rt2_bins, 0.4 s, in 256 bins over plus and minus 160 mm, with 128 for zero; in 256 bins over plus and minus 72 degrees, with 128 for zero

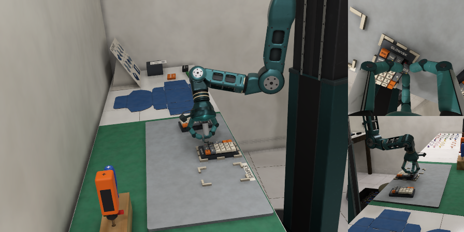R 345 -96 55, 0 1 -100, -32 -95 -1, 17, tips 0 -16 137, 15 9 136, -14 8 136. Base. Camera 869 943 663, -34 -86 -39, -91 40 -9

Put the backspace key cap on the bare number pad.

0 127 128 116 128 128 127 252 128 128 128 128 128 128 128 128 128 128 128 128
